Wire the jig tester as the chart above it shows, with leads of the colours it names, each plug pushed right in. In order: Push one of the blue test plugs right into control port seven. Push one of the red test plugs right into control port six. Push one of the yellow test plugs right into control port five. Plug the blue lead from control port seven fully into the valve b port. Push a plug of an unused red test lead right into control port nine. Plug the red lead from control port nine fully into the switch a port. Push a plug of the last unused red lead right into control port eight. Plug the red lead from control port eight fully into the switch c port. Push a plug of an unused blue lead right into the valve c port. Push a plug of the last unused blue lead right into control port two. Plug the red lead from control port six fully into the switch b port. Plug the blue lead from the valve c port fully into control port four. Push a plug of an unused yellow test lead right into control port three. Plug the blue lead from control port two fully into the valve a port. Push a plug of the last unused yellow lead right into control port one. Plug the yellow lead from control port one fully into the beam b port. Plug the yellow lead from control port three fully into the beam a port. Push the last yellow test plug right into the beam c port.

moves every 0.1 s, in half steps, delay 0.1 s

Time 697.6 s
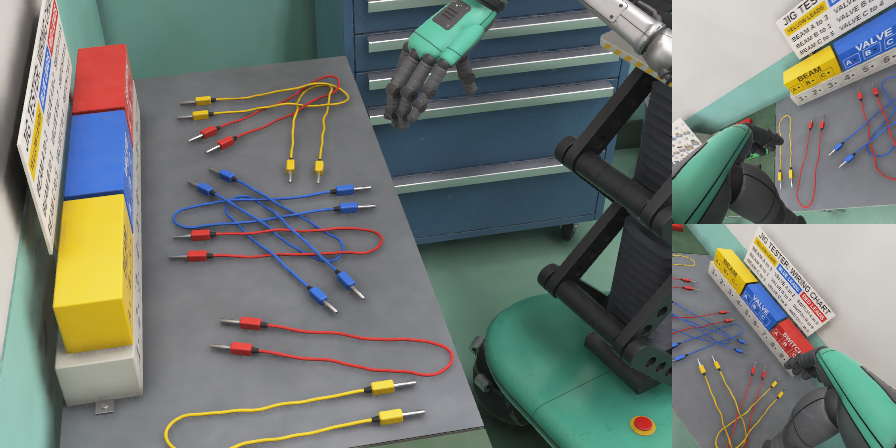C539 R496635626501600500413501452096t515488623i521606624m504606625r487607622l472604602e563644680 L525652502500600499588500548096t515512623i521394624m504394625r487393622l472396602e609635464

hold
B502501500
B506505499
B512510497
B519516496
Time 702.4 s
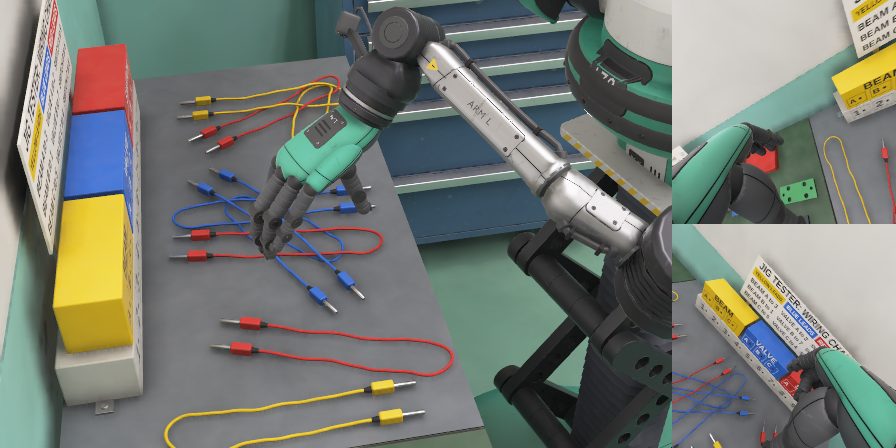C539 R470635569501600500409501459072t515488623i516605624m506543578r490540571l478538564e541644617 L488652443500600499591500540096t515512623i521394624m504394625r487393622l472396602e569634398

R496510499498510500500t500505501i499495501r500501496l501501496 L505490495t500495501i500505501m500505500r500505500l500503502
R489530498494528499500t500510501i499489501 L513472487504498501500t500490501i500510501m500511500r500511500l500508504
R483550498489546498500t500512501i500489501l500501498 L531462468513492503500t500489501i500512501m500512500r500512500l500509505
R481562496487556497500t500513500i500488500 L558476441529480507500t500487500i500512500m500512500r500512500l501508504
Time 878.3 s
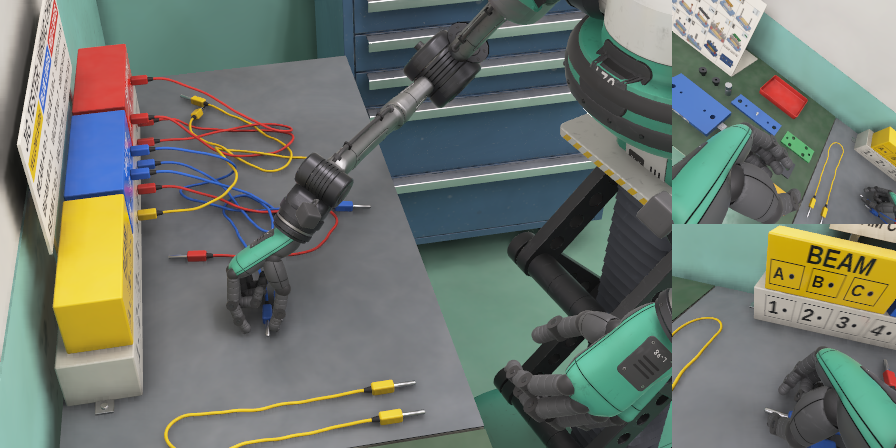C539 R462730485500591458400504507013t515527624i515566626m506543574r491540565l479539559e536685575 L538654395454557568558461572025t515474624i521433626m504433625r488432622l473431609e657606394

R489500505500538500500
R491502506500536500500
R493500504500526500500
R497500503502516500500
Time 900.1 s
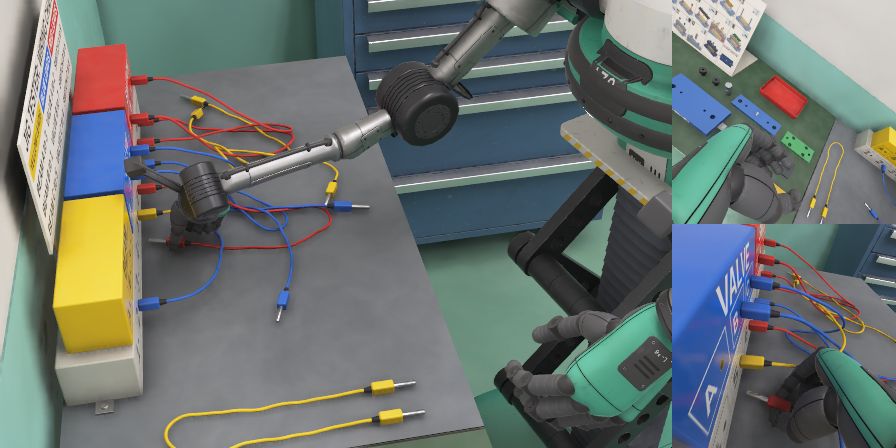C539 R428729534459591505518503598004t515532624i516559626m506543574r490540566l479539560e523676538 L538654395454557568558461572025t515474624i521433626m504433625r488432622l473431609e658606394

Rt502516494i503485493m500500497r500500497l501500497
Rt502517494i503485494
Ri502485494m500500497r500500497l501500497
Rm500500497r500500497
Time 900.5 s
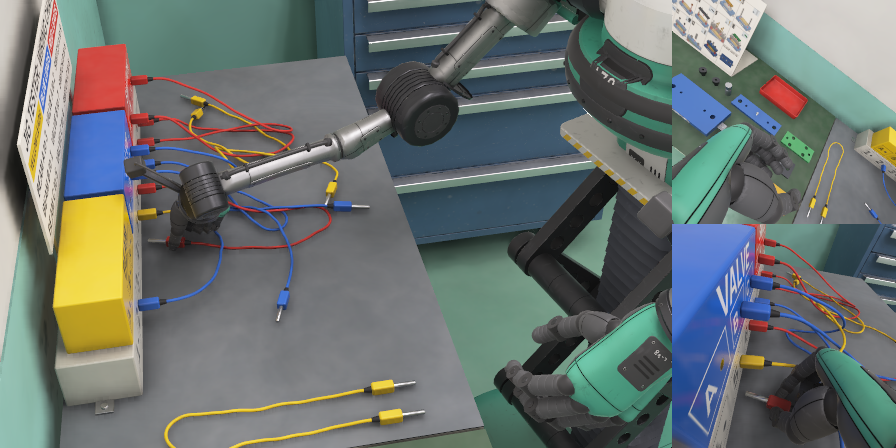C539 R428729534459591505518503598002t515534624i517557625m506543572r490540563l479539557e523676538 L538654395454557568558461572025t515474624i521433626m504433625r488432622l473431609e658606394

Rm500500497l500500498
Rt502515495m500500497r500500497l500500498
R502496500
R516478500m500500497r500501497l500501498
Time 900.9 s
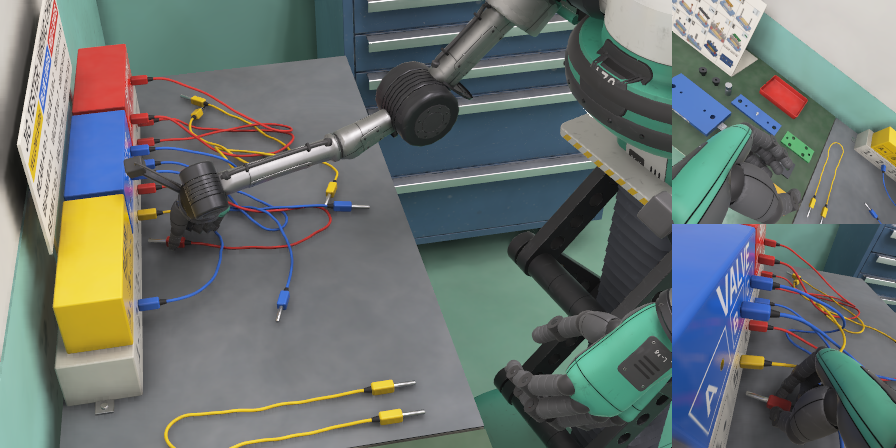C539 R428729534459591505518503598002t515534624i517557625m506544568r490540560l479539555e522676538 L538654395454557568558461572025t515474624i521433626m504433625r488432622l473431609e658606394

R531456501500498500500e528530524
R544434502500496500500m500500497r500501498l500501498e535538533
R548418503502494500500
R545406508502492500500
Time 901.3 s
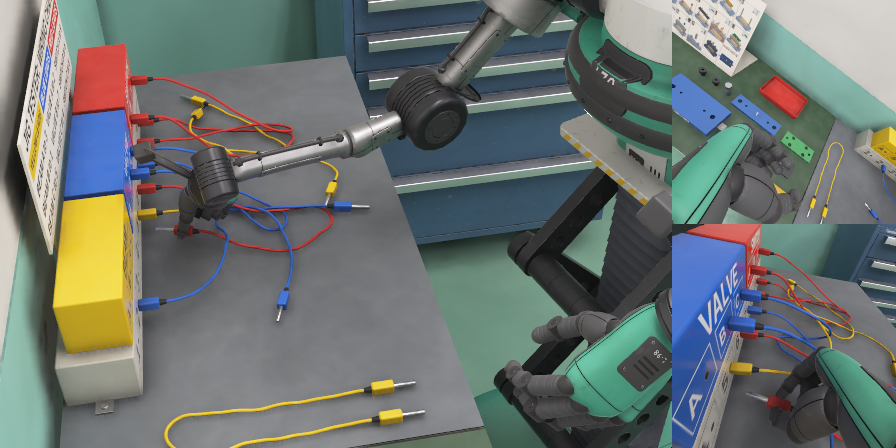C539 R433721533459591504517503599002t515534624i517557625m506544565r490541558l478540553e527681542 L538654395454557568558461572025t515474624i521433626m504433625r488432622l473431609e657606394

R536402514502492500500m500501498r500501499l500501499
R521414542502492500500
R505432571502492500500
R490458595502492500500r499501499
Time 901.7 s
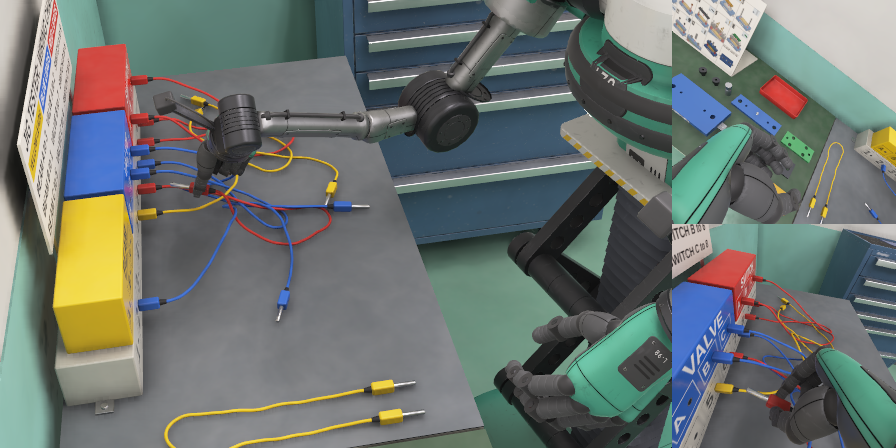C539 R441703536459591502510503599002t516534624i517557625m506545563r490542557l478541551e531685548 L538654395454557568558461572025t515474624i521433626m504433625r488432622l473431609e658606394

R482480605502490500500e502498569
R477494609502490500500e505496571
R477496609502490500500e505496565
R477498607502492500500e508496558
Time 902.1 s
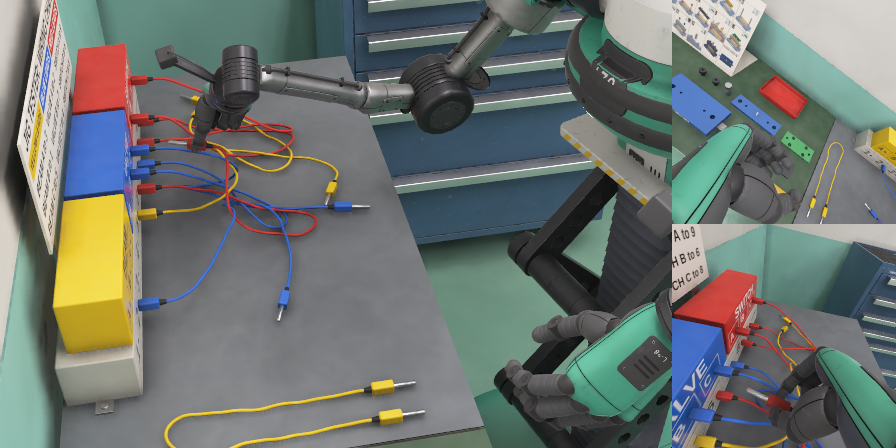C539 R438697556459591500504502600002t516534624i517557625m506545563r489542556l478542551e532685561 L538654395454557568558461572025t515474624i521433626m504433625r488432622l473431609e658606394

R477498607502492501500e507492556
R477498607502492501500e507488554
R478500606502490500500e506486552
R477500607502490500500e504484549
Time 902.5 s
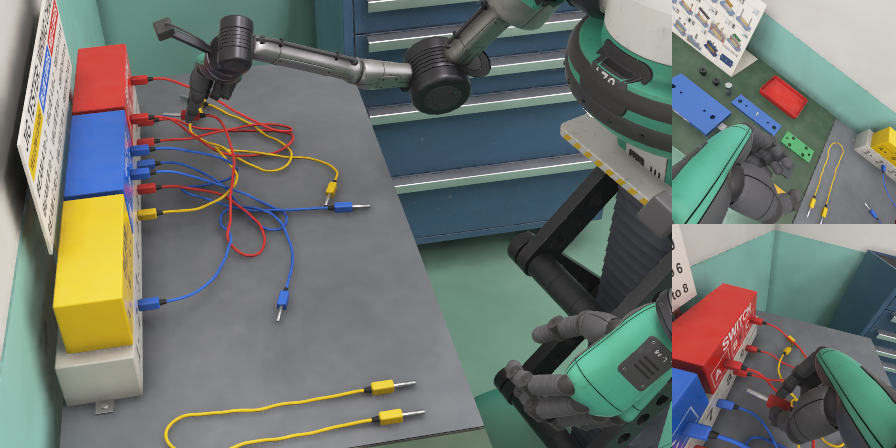C539 R433697578459591498498501600002t516534624i517557625m506545563r489542556l478542551e533683572 L538654395454557568558461572025t515474624i521433626m504433625r488432622l473431609e658606394

R472504604502490501500e500482543
R463512595502492501500e492480535
R457522578502492500500
R458528545502494500500
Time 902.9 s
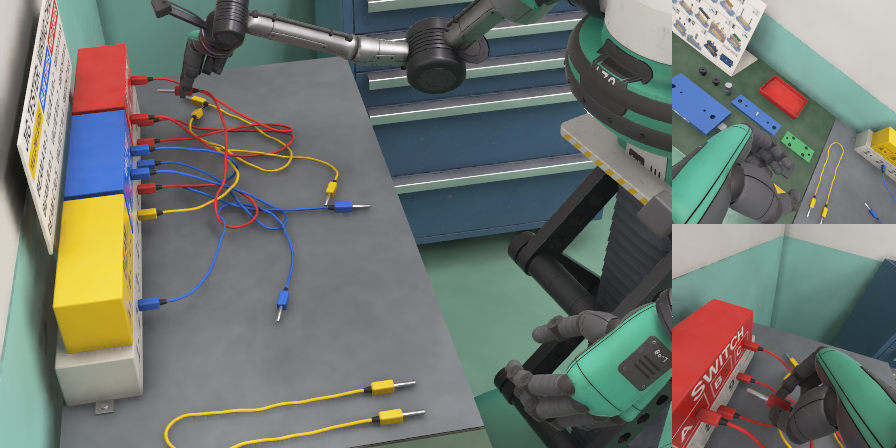C539 R427698598459591496491500600002t516534624i517557625m506545563r489542556l478542551e533679581 L538654395454557568558461572025t515474624i521433626m504433625r488432622l473431609e657606394

R463530515
R477520497
R491508496500500502500
hold
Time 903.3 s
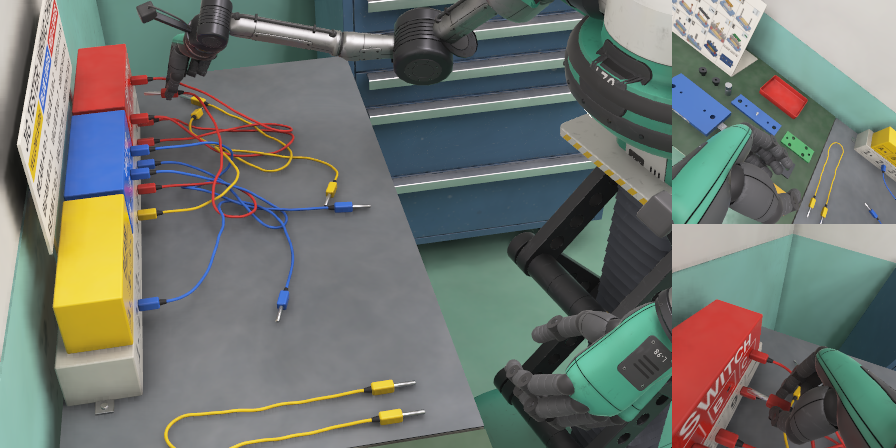C539 R420704605460591495488500599002t516534624i517557625m506545563r489542556l478542551e528676581 L538654395454557568558461572025t515474624i521433626m504433625r488432622l473431609e658606394

hold
hold
R496500499500496498500
R492500500499492496500
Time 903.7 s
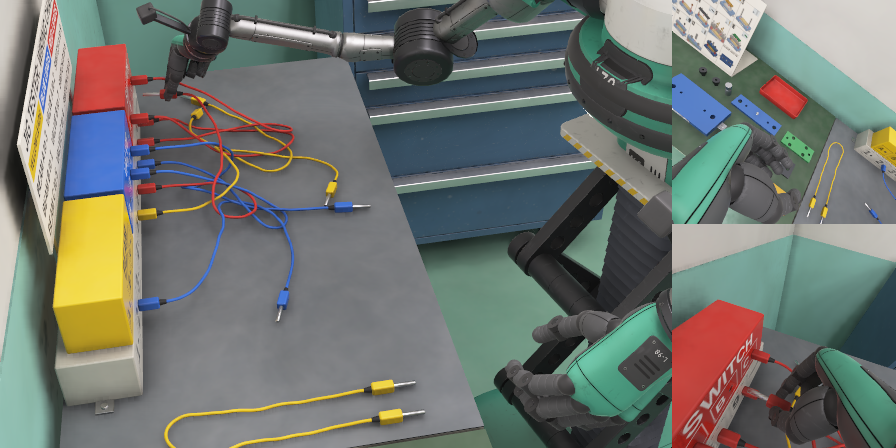C539 R420704604459591496488500599002t516534624i517557625m506545563r489542556l478542551e528676581 L538654395454557568558461572025t515474624i521433626m504433625r488432622l473431609e658606394

R489498498499492494500
R489498498499492494500
R490500500499492494500
R490500500499492494500
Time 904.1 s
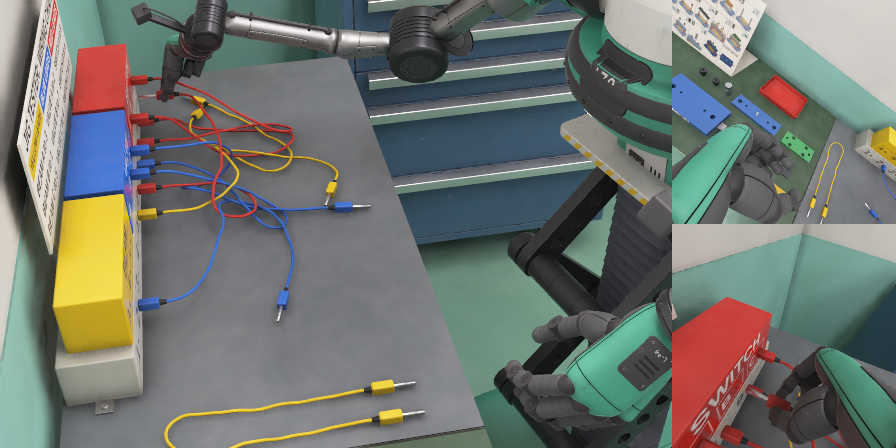C539 R418704604462592493483501599002t516534624i517557625m506545563r489542556l478542551e526675581 L538654395454557568558461572025t515474624i521433626m504433625r488432622l473431609e658606394

R490500500499492496500
R489500498
R491500498
R491498498
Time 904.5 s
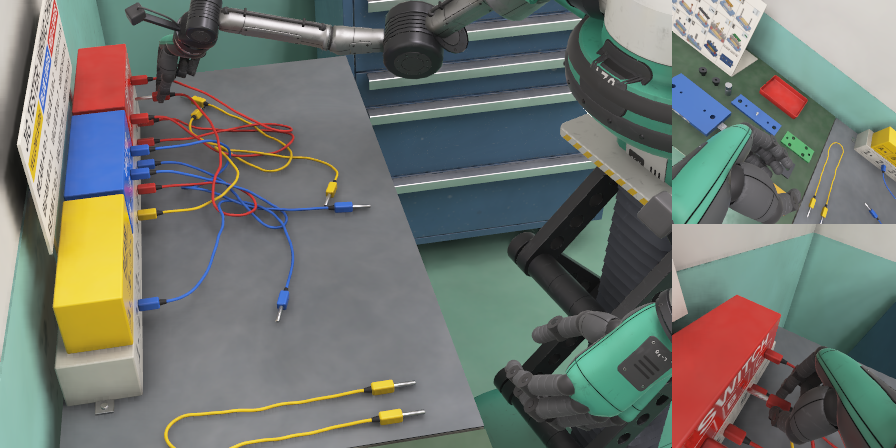C539 R416704604465593490478502598002t516534624i517557625m506545563r489542556l478542551e524673581 L538654395454557568558461572025t515474624i521433626m504433625r488432622l473431609e658606394

R491500498
R491500498
R491498498
R492500500500498498500
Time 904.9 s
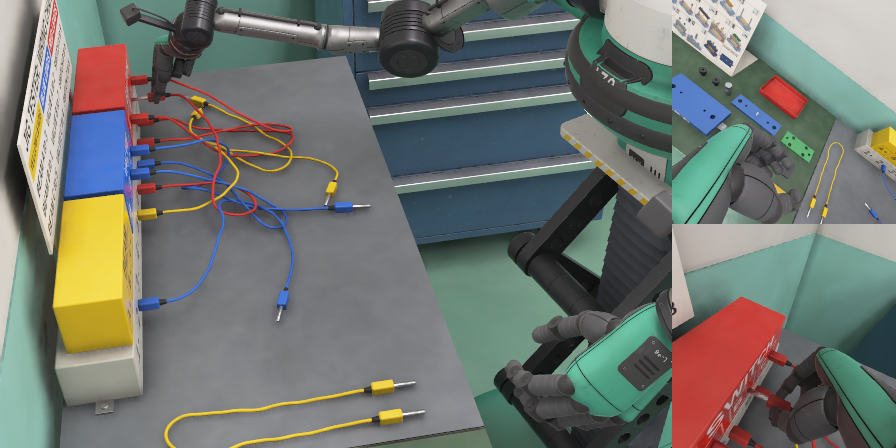C539 R414704603465593490478502598002t516534624i517557625m506545563r489542556l478542551e522672580 L538654395454557568558461572025t515474624i521433626m504433625r488432622l473431609e658606394

R491498498
R489498498
R489500497
R489500497t499516495r500501500
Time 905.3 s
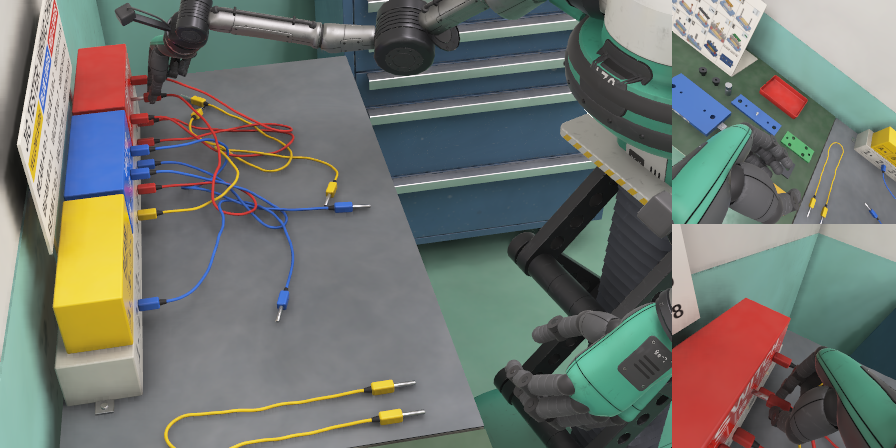C539 R412704603466594490478503597002t516534624i516557625m506545563r489542556l478542551e520670578 L538654395454557568558461572025t515474624i521433626m504433625r488432622l473431609e658606394

R487500497
R487500497
R489500497
hold
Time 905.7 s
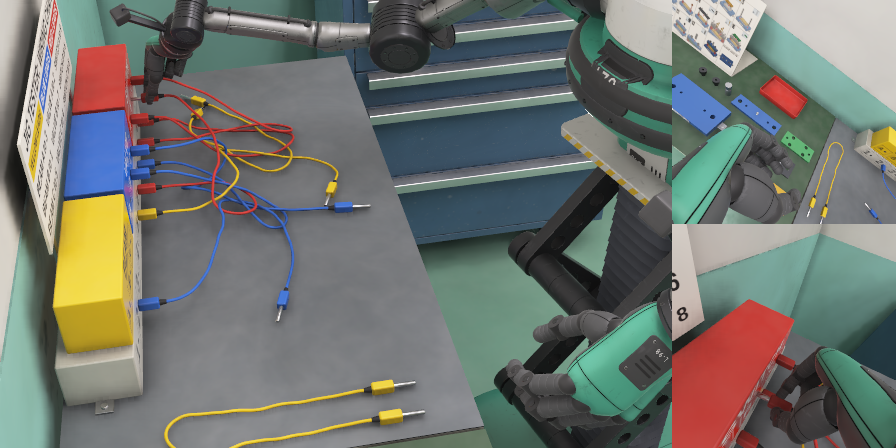C539 R411704603466594490478503597002t514534624i516557625m507545563r490543556l478542551e519668578 L538654395454557568558461572025t515474624i521433626m504433625r488432622l473431609e657606394

hold
Rt502516495
hold
Rt501508498i501492498
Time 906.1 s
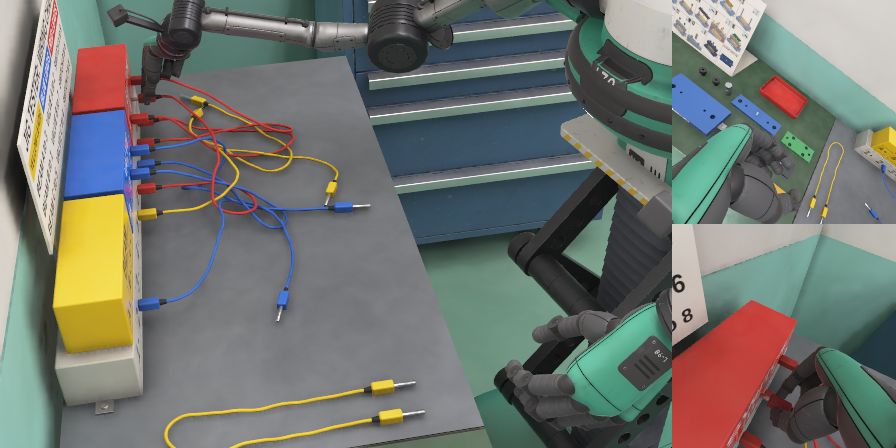C539 R410704603466594490478503597002t515534624i516558625m507545563r490543556l478542551e518668577 L538654395454557568558461572025t515474624i521433626m504433625r488432622l473431609e657606394

Rt499500500i500499500
Rt500499500i500501500
Rt500498500i500501500
Rt500498499i500502499
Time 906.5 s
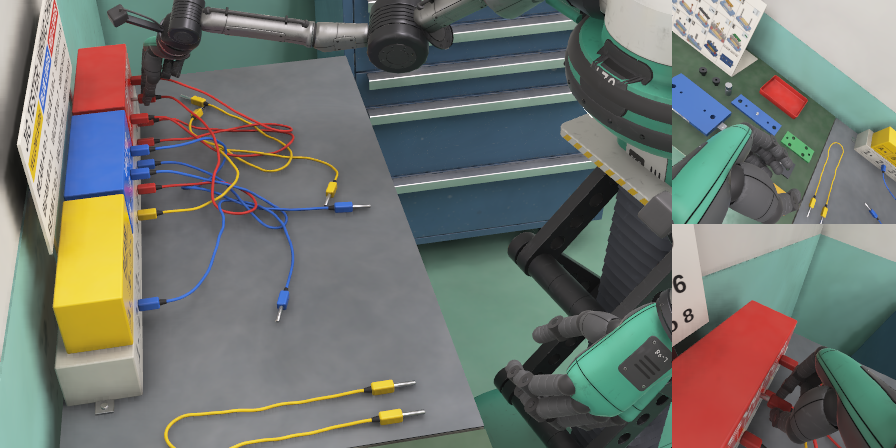C539 R410704603466594490478503597004t515532624i516559626m507545563r490543556l478542551e518668577 L538654395454557568558461572025t515474624i521433626m504433625r488432622l473431609e658606394

Rt500498500
Ri500502500
Ri499503500m500500502r500499502l500499501
Rm500499505r500498503l500499504
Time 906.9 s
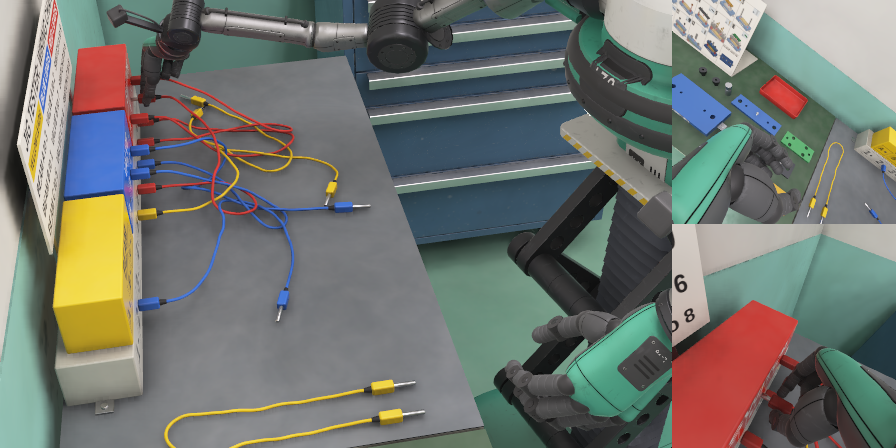C539 R410704603466594490478503597008t514530624i516561625m507545563r490543556l478542551e518668577 L538654395454557568558461572025t515474624i521433626m504433625r488432622l473431609e658606394

R502498501m500499504r500498507l500499503
R511500502498502509500i500501500m500499507r500500505l501499505
R524502505496502519500m500500505r500499503l501500503
R534504504495502530500r500500502l500500503
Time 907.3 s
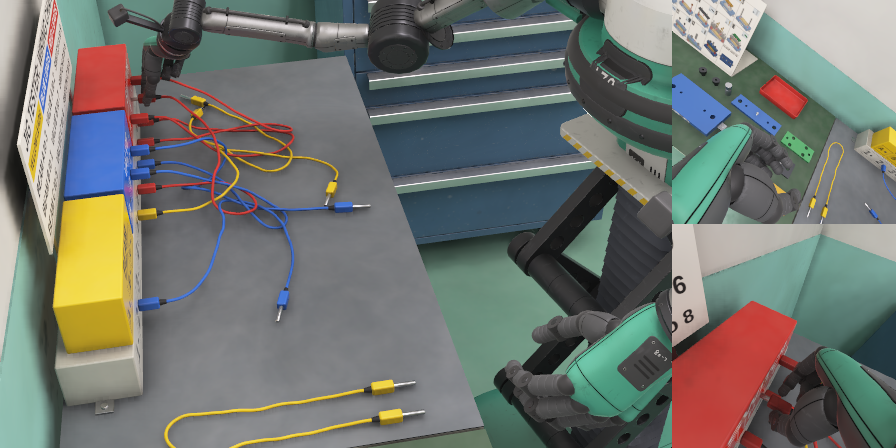C539 R410704603464593489478503597009t514530624i515564625m507543567r490541562l478540555e519669578 L538654395454557568558461572025t515474624i521433626m504433625r488432622l473431609e658606394

R538502505494502534500m500500502r500500502l500500502
R532500505494502526500m500500502r500500502
R517500502497500513500r500500502
Rm500500502l501500501
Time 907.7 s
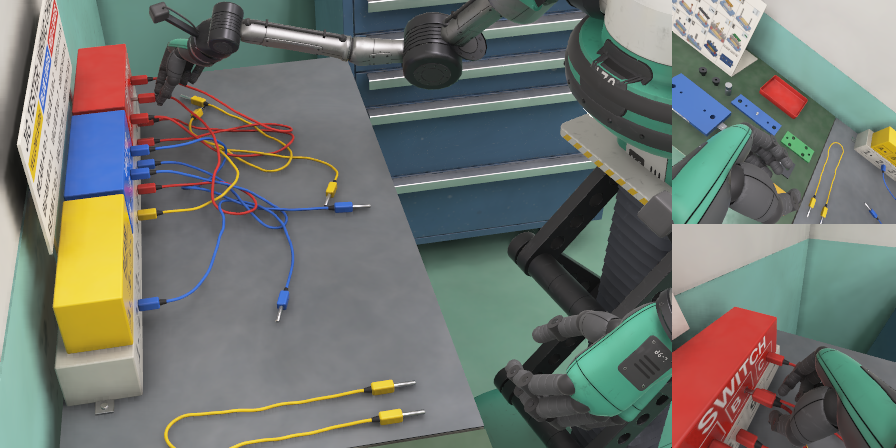C539 R416704603446583487479502598009t514530624i515564625m507543572r490541564l478540558e533679582 L538654395454557568558461572025t515474624i521433626m504433625r488432622l473431609e658606394

Rr500499501
Rt501504500i500497500l501499501
Rm499500501
Rt500504500i500497500
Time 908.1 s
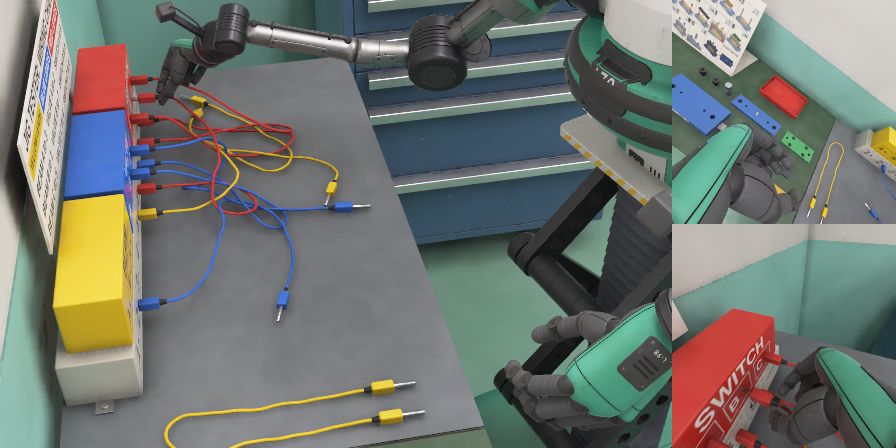C539 R417704603445582487478502598008t515530624i515564625m507543573r490540566l479540559e534680582 L538654395454557568558461572025t515474624i521433626m504433625r488432622l473431609e658606394

Rt500504500i500496500
Rt500504500
Rt500504500i500496500
Rt500504500i500496500
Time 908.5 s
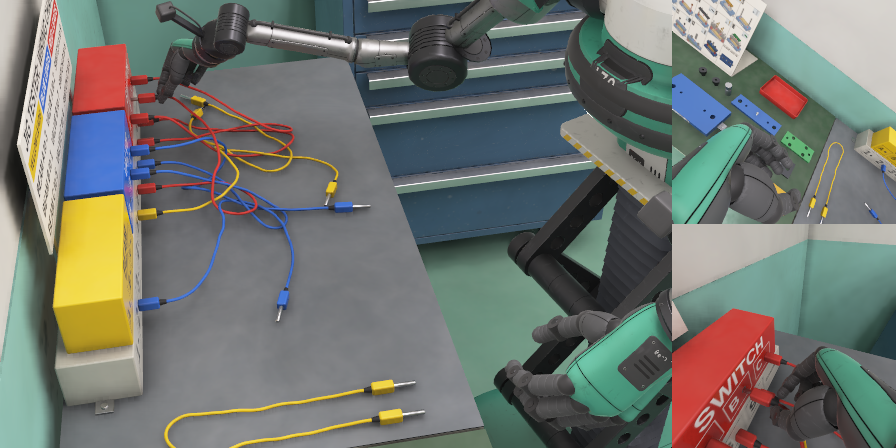C539 R417704603445582487478502598000t515536624i516559625m506543574r490540566l479539559e534680582 L538654395454557568558461572025t515474624i521433626m504433625r488432622l473431609e658606394

Rt500504500i501496500
Rt500499500i501496500
hold
Rt501506498i501495498m500500499
